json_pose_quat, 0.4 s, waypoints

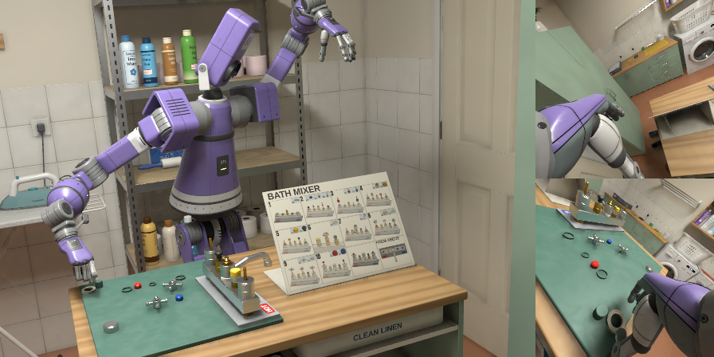R 161 -597 41, -1 0 -100, 100 3 -1, 32, tips 16 15 108, 16 79 108, 7 43 74, -10 40 66. L 348 279 616, 0 0 -100, -100 0 0, 96, tips 15 12 123, 21 -106 124, 4 -106 125, -13 -107 122. Base. Camera 1715 -1160 704, -75 61 -24, 64 76 -7
{"right": {"position": [0.161, -0.597, 0.041], "rotation": [0.002, -0.697, -0.717, 0.002], "gripper": 0.032, "thumb": [0.016, 0.015, 0.108], "index": [0.016, 0.079, 0.108], "middle": [0.007, 0.043, 0.074], "ring": [-0.010, 0.040, 0.066]}, "left": {"position": [0.348, 0.279, 0.616], "rotation": [0.000, 0.707, -0.707, 0.000], "gripper": 0.096, "thumb": [0.015, 0.012, 0.123], "index": [0.021, -0.106, 0.124], "middle": [0.004, -0.106, 0.125], "ring": [-0.013, -0.107, 0.122]}, "base": [0.000, 0.000, 0.000]}

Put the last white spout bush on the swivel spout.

{"right": {"position": [0.160, -0.596, 0.011], "rotation": [0.000, -0.737, -0.676, -0.002], "thumb": [0.016, 0.016, 0.107], "index": [0.016, 0.077, 0.108], "ring": [-0.010, 0.040, 0.065]}}
